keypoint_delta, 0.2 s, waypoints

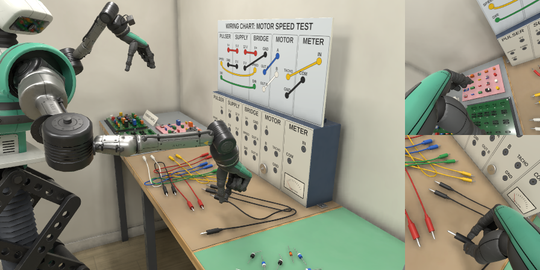R 55 454 843, -19 98 -2, 61 13 78, 0, tips 15 36 124, 16 57 126, 7 45 63, -10 43 56, -22 42 50. L -241 157 1338, 0 100 0, -70 0 -71, 96, tips 15 12 123, 21 -106 124, 4 -106 125, -13 -107 122, -28 -104 102. Base. Camera 510, 0 31 95, 100 1 0

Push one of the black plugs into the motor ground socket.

R507500506494498509499499504t501510497i502489496m500500501r500500500l500500500 L500500500 B500500500
